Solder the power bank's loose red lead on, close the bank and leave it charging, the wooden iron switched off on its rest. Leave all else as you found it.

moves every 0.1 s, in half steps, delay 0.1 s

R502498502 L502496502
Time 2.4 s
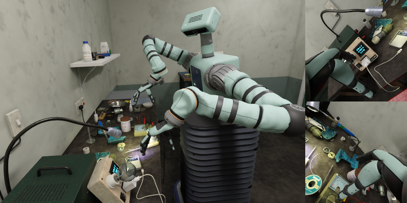C518 R485581496500600500400500494080t513490603i518589604m503590605e495500562 L501587385500600500600500506080t513510603i518411604m503410605e595556368

hold
R506500502498502496500
R512504502496504490500
R520508499491506482500e496510510
R528512497487510474500e496510512
R536512495485514469500e493518518
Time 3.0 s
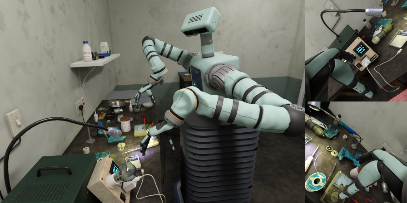C518 R487582495508600497400508496080t513490603i518589604m503590605e495502563 L501587385500600500600500506080t513510603i518411604m503410605e595556368

R542510492481516463500e493522524
R550508488476520455500e491530530
R553500482472524447500e493532530
R555490476468530441500e495532538
R555478470463536435500e495536538
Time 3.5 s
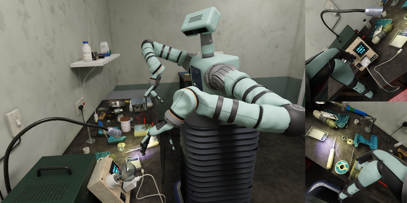C518 R500585491542587474411545508080t513490603i518589604m503590605e493508569 L501587385500600500600500506080t513510603i518411604m503410605e595556368

R549462464459542432500e498542542
R536446461457548426500e500546546
R518430459455554422500e502550552
R495416462453560418500e506552554
R467406469451568414500e512550558
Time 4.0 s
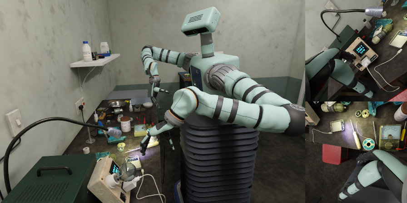C518 R511572479561531427463592509080t513490603i518589604m503590605e493518581 L501587385500600500600500506080t513510603i518411604m503410605e595556368

R435402483451574412500e516552557
R404410504452578410500e520554557
R375426527456582406500e524554557
R354446554458586404500e530550557
R345474582460590403500
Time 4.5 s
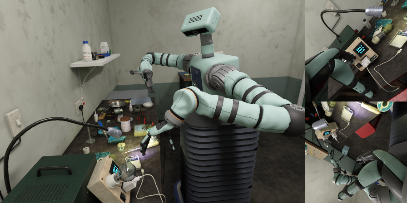C518 R488546476492466406537586466080t513490603i518589604m503590605e497530596 L501587385500600500600500506080t513510603i518411604m503410605e595556368

R350502610466590409500
R367528635475590421500e546524556
R394546654489586432500e552510556
R425560669500582436500e558496556
R453570680499582430500e562490554
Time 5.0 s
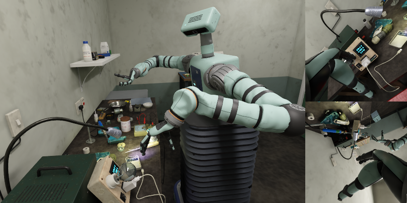C518 R447549508409489459534537414080t513490603i518589604m503590605e509536612 L501587385500600500600500506080t513510603i518411604m503410605e595556368

R483576685485590415500e562492548
R515574678464602405500e558498538
R540562653453606414500e553502532
R555546626453604426500e543500522
R566536605457600436500e541498520
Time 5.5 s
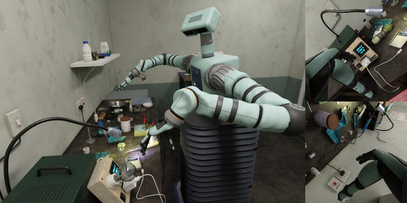C518 R445571557428562529471512405080t513490603i518589604m503590605e526535624 L501587385500600500600500506080t513510603i518411604m503410605e595556368

R572524589464594445500e537498517
R573516577472588453500e533494513
R573508565478584459500e528488511
R570498555485576465500e528488509
R566494547489568470500e524494507
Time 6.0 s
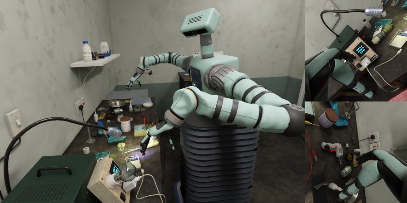C518 R466580581500594535412517455080t513490603i518589604m503590605e537532629 L501587385500600500600500506080t513510603i518411604m503410605e595556368

R558492540493560476500e518492503
R549488532497552480500e516492503
R543488526499546482500e514490503
R537488523501538486500e510492502
R531488519504530490500e508496502
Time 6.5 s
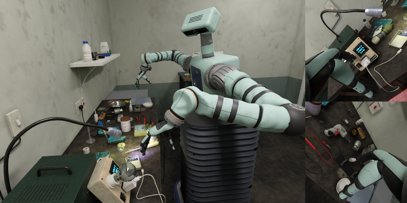C518 R482578590535592519407536503080t513490603i518589604m503590605e544529631 L501587385500600500600500506080t513510603i518411604m503410605e594556368

R525490513502522492500e504496500
R516492509502514494500e502496500
R510494506502508496500
hold
hold
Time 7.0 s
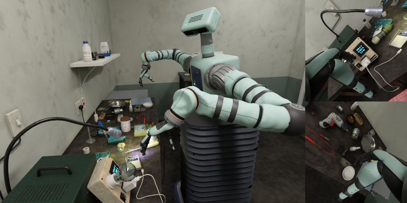C518 R487576593545589513411541521080t513490603i518589604m503590605e545527631 L501587385500600500600500506080t513510603i518411604m503410605e595556368

hold
hold
hold
R504496502
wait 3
R502502500 L502502500
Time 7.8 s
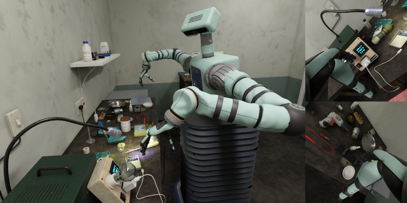C518 R487576593545588513412542521080t513490603i518589604m503590605e546526631 L501587385500600500600500506080t513510603i518411604m503410605e595556368

R502518500e500496496 L500518500e500492496
R500536500e500496492 L500536500e500498496
R498546500e498508492 L500548500500500498500e500516498
R500546500e500512494 L500548500e500522500
R502538502e500508492 L502538502e500524502
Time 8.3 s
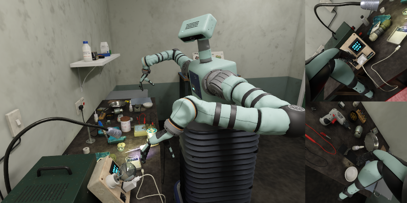C518 R487585593545588513412542521080t513490603i518589604m503590605e545527630 L501596385501600500600499506080t513510603i518411604m503410605e595557367

R504530502e502500488 L504528502e500526502
R506526502e503488480 L504526500e500526502
R504520502e509466466 L504522500500500502500e502526504
R504506500e510450456 Le502518504
Re507462470 L502496500
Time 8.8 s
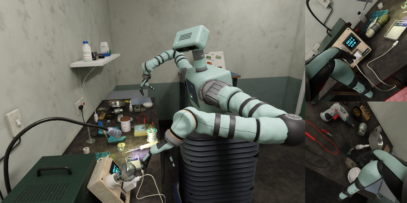C518 R487594593545588513412542521080t513490603i518589604m503590605e547524625 L501605385500600500600500506080t513510603i518411604m503410605e595564368

hold
hold
hold
hold
B499497503
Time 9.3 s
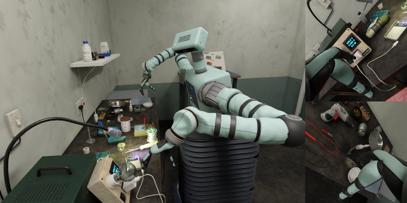C518 R488593593545589513412542521080t513490603i518589604m503590605e548519621 L501604385500600500600500506080t513510603i518411604m503410605e596565368

B496491509
B493483517
B490474525
B487467532
B484460539
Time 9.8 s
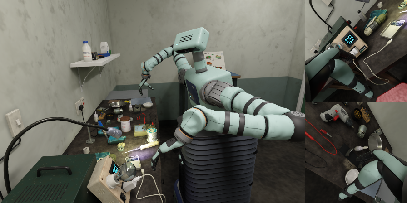C518 R485593596544588516410542516080t513490603i518589604m503590605e545519626 L511604389500600500599500513080t513510603i518411604m503410605e605565376

B482454545
B480448551
B479444555
B478440558
B477437561
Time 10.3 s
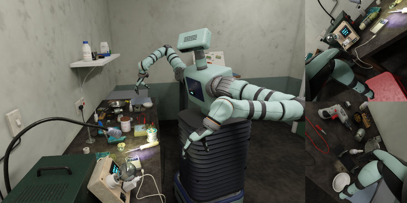C518 R476593604540588524409542499080t513490603i518589604m503590605e530519644 L541604406500600500595500531080t513510603i518411604m503410605e633565409

B477435563
B476435563
B476435563
B477436562
B478439560
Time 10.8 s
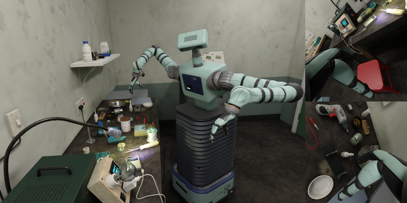C518 R463593612533588532412542477080t513490603i518589604m503590605e506519663 L573604435500600500585500553080t513510603i518411604m503410605e662565459

B479443556
B480447552
B482452547
B484458541
B486465534
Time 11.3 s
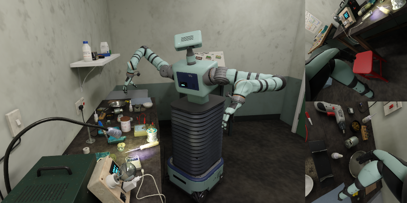C518 R450593616526588538418542460080t513490603i518589604m503590605e481519675 L593604464500600500573500569080t513510603i518411604m503410605e676565507

B489473527
B492480520
B495488512
hold
hold
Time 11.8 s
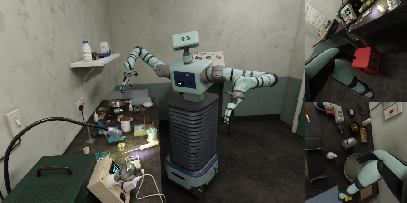C518 R445593617523588540422542454080t513490603i518589604m503590605e470519678 L600604477500600500567500574080t513510603i518411604m503410605e680565530

R498498500498498500500m500499500
R470510509490488502500t500504501i500498501
R441520516482476505500t500515504i500491503m500495501
R425526521478470505500t500504501i500496501m500495500
R423528521478470505500t500508501i500497501m500497500
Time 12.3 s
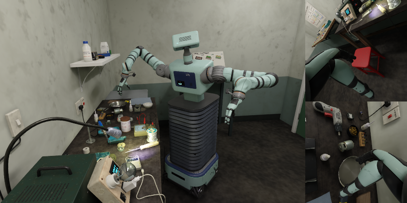C518 R437596618517592535428536441076t513497605i518584606m503587606e471520681 L600604476500600500567500574080t513510603i518411604m503410605e680565530

R421530519478470505500t500518501i500491502m500494500
R417530517478470507500t500501499i500498499m500497500
R411532516478472507500i500500499m500496500
R407534516478472507500t500492498i500503498m500497500
R402536514478472507500i500500499m500500499
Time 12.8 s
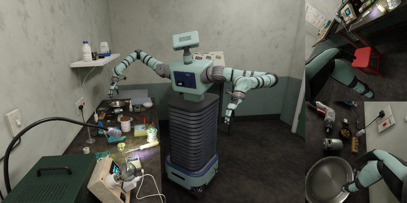C518 R413606621507598519446519418066t513502605i518581606m503581605e467527683 L600604476500600500567500574080t513510603i518411604m503410605e680565530

R400538512478472505500t500510501i500494501m500496500
R400538512480472505500t500501500i500498500m500498500
R408534510482476507500t500507500i500496500m500497500
R444520506488486504500t501517499i500489500m500494500
Rt500501500i500499500m500499500
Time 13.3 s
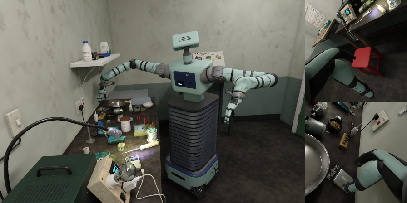C518 R387616624501600501468502405058t513506605i518576606m504577605e455547677 L600604476500600500567500574080t513510603i518411604m503410605e680565530

Rt500493500i500503500m500501500
R504496500500500502500
hold
R498502500t500496499
R486520501
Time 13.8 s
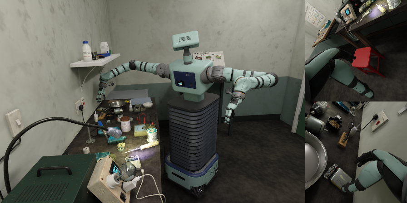C518 R386616624500600501469501405062t513502605i518577606m504577605e454550676 L600604476500600500567500574080t513510603i518411604m503410605e680565530

R476540501498500502500
R476548499e485560479
R480546501e487560478
R488536502500500500500e493546482
R496526500e498530488
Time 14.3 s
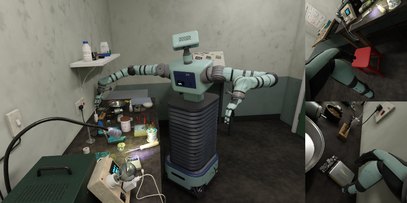C518 R380628623500600500469500405064t513501604i518577606m504577605e451561671 L600604476500600500567500574080t513510603i518411604m503410605e680565530

R502520500e498522494
R502516502e500520496
R502508500
hold
R502498502
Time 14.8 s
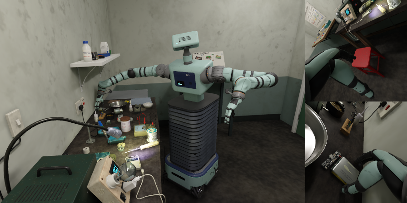C518 R380633623500600500469500405064t513501604i518577606m504577605e450567669 L600604476500600500567500574080t513510603i518411604m503410605e680565530

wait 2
R502498500
R502500500
R502502500
R502502502e502514498
R502500502e502516500
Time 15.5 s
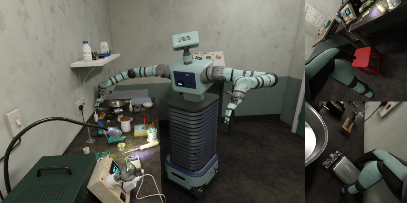C518 R380634623500600500469500405064t513501604i518577606m504577605e450568669 L600604476500600500567500574080t513510603i518411604m503410605e680565530

R502502502e500514498
R502504500e500512496
R502506500e500512496
R500498502i500501499e498500496
hold
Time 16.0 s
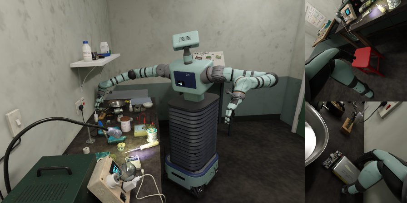C518 R380634623499600499469499405064t513501604i518577606m503578605e451571670 L600604476500600500567500574080t513510603i518411604m503410605e680565530

R500498500
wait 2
Rm499501501
Rt500506500i500494500m500496500
R504498504t500512500i500488500m500490500
R504500506t500504501i500497501m500499500
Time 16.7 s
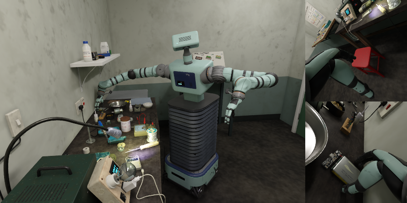C518 R380634623500600499469499405060t513503604i518575605m504576605e451570669 L600604476500600500567500574080t513510603i518411604m503410605e680565530

Rt500509500i500495500m500496500
Rt501515499i500491500m500495500
Rt501520497i500486498m500492499
Rm500493499
Rt501519497i499486498m500493499
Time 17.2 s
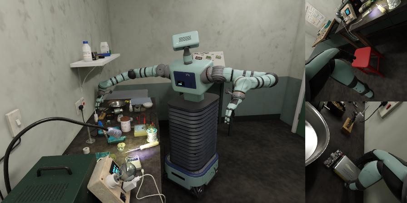C518 R380634624500600500469500405043t513512604i518568605m504569605e451569670 L600604476500600500567500574080t513510603i518411604m503410605e680565530

R502496500500500500500
R502490500t502520496e502504502
R502478502e502500506
R506466502
R512454500
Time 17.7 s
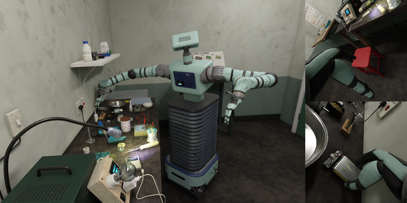C518 R380631624500600500469500405043t513512604i517567605m503568605e451569671 L600604476500600500567500574080t513510603i518411604m503410605e680565530

R518442499
R522436499
R528434497500502498500
R536434497t501519496i500486498
R554440498500504500500
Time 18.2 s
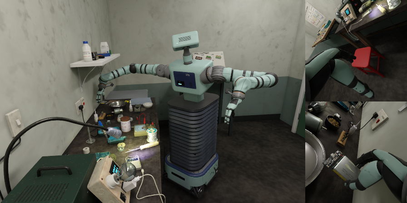C518 R386616623500600500468500405043t513513604i517567605m503568605e454557677 L600604476500600500567500574080t513510603i518411604m503410605e680565530

R574448495498506500500
R592460492498508498500e546374502
R602470494500510498500t501518497i500487498m500495499e550390498
R602472500500512498500e556414508
R602476502500512498500e559434514
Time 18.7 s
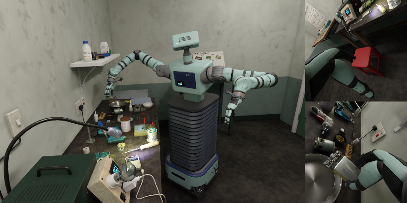C518 R408605622499600501461500408043t513512604i518567605m503568605e465527681 L600604476500600500567500574080t513510603i518411604m503410605e680565530

R602476500500512498500e561446514
R602474498500512498500t501517497e562450512
R600474496498510498500e562452506
R588478495498508498500e556458500
R552488498t501518497e532478499
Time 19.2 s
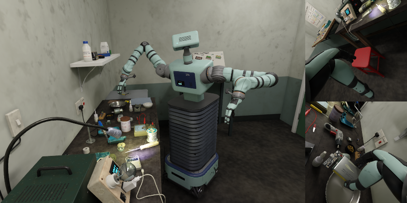C518 R435599621499600500451500413043t513512604i518567605m503568605e483511684 L600604476500600500567500574080t513510603i518411604m503410605e680564530

Re508496500
R500498502500500498500
hold
hold
B500501500
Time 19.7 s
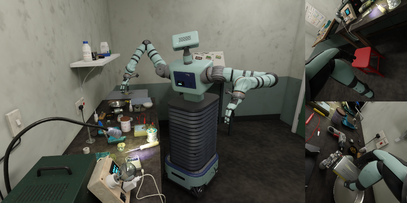C518 R439598621500600500450500413043t512512604i518567605m503568605e487507683 L600604476500600500567500574080t513510603i518411604m503410605e680565530

B502505497
B505511492
B508518488
B511526484
B514532479
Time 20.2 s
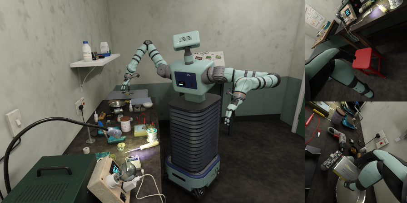C518 R442599619500600500448500415043t512512604i518567605m503568605e491508680 L599604470501600500569500572080t513510603i518411604m503410605e680565523

B517538474
B519544471
B521549468
B524553465
B526557462
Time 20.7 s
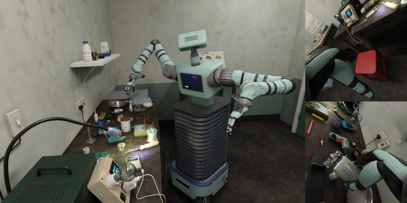C518 R453598610500600500439500421043t512512604i518567605m503568605e507508667 L593604445500600500577500564080t513510603i518411604m503410605e679565492

B527560460
B528562459
B529564458
B529564457
B529564457
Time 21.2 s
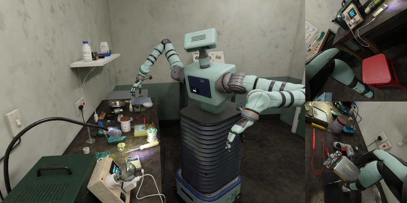C518 R467598596500600500427500432043t512512604i518567605m503568605e528508644 L579604411500600500586500552080t513510603i518411604m503410605e672565444

B529563458
B528562459
B526559461
B525555464
B523552466
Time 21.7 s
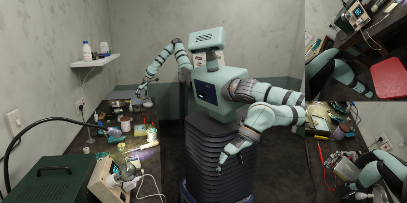C518 R478598579500600501417500444043t512512604i518567605m503568605e547508617 L560604379500600500593500538080t513510603i518411604m503410605e657565397

B521547469
B518541472
B516536476
B513530481
B510523485
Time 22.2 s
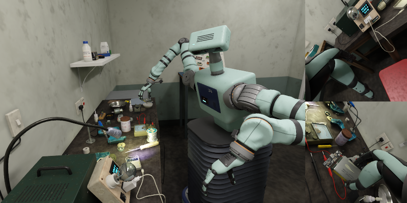C518 R484598566500600501412500453043t512512604i518567605m503568605e557508596 L544604359500600500596500527080t513510603i518411604m503410605e641565365

B506515490
B503508494
hold
hold
hold
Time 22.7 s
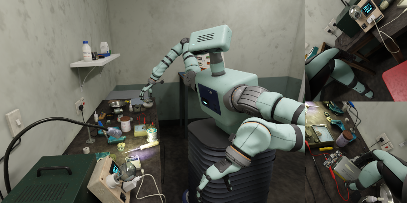C518 R485598564500600500410500455043t512512604i518567605m503568605e560508589 L540604355500600500597500525080t513510603i518411604m503410605e636565356

hold
hold
Rt502518497i499487498
L500500502502502500500
L494506506504504502500e492512496
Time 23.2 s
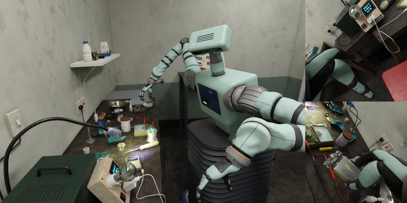C518 R485598564500600500411500455043t512512604i518567605m503568605e560508589 L540604355500600500597500525080t513510603i518411604m503410605e636565356

L488512512508506504500e488522494
L481518517510510504500e484532495
L473526521512514504500e474538491
L465530527516518505500e468544491
L457532538518522507500e458552492
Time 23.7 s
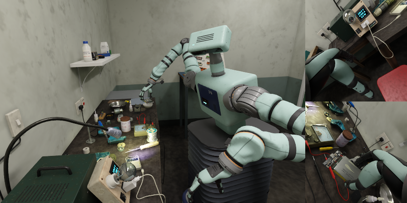C518 R485598564500600500410500455043t513512604i518567605m503568605e560508589 L534610359499600510599500515080t513510603i518411604m503410605e632571354

L448532550518526509500e448556492
L438534562520530509500e436558491
L431532573520534511500e424556493
L425528585519538513500e414552495
L422522597517542513500e402546498
